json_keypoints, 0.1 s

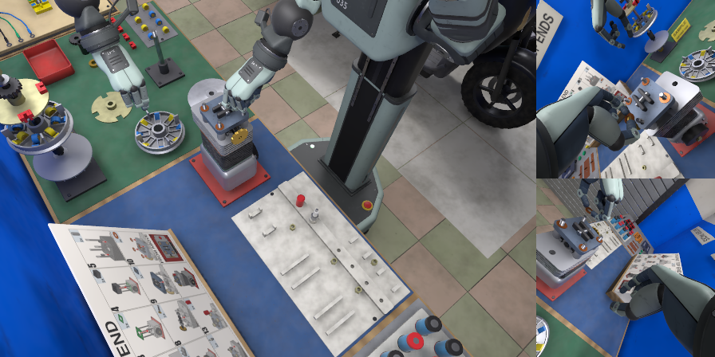R 614 -79 295, -1 0 -100, 0 100 0, 11, tips 13 23 105, 13 56 106, 5 37 63, -8 33 56. L 449 32 274, 0 0 -100, -100 1 0, 5, tips 14 -25 91, 15 -49 92, 5 -37 54, -8 -35 49. Base. Camera 723 452 880, -31 -37 -88, -80 59 4
{"right": {"points": [614.9, -78.4, 414.9, 614.4, -94.1, 295.0, 614.3, -63.5, 294.9], "thumb": [12.8, 23.0, 104.5], "index": [12.6, 55.7, 105.8], "middle": [5.3, 36.6, 62.7], "ring": [-8.4, 33.4, 55.9]}, "left": {"points": [449.0, 32.7, 394.0, 436.2, 32.5, 274.0, 461.6, 32.3, 273.9], "thumb": [14.3, -25.1, 90.9], "index": [15.2, -49.1, 91.7], "middle": [5.4, -37.1, 54.4], "ring": [-8.3, -34.7, 48.7]}, "base": [0.0, 0.0, 0.000]}

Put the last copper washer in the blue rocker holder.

{"right": {"points": [615.3, -77.8, 414.7, 614.7, -93.5, 294.8, 614.6, -63.1, 294.7], "thumb": [12.9, 22.7, 104.9], "index": [12.4, 55.8, 105.8], "middle": [5.3, 37.4, 62.2], "ring": [-8.4, 33.4, 55.3]}, "left": {"points": [449.7, 30.7, 388.0, 440.4, 30.0, 268.0, 460.4, 30.0, 268.1], "thumb": [15.0, -29.7, 88.9], "index": [16.1, -45.9, 90.5], "middle": [5.4, -37.1, 54.6], "ring": [-8.3, -34.2, 49.3]}, "base": [0.0, -0.2, 0.000]}
